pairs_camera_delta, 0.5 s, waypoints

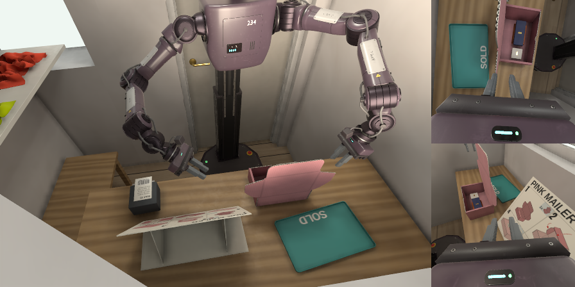R -44 106 814, 81 53 23, -22 65 -72, 25. L 456 63 837, -28 67 69, -18 -74 65, 26. Base. Camera 946, -4 -66 -75

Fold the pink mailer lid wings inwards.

R: position x=+98 y=+35 z=+15 rotation rx=+5.2 ry=-19.0 rz=-3.5 | L: position x=+9 y=+20 z=-7 rotation rx=-0.8 ry=+1.0 rz=+3.0 | base forward=+0 left=+0 turn_left=+0.0
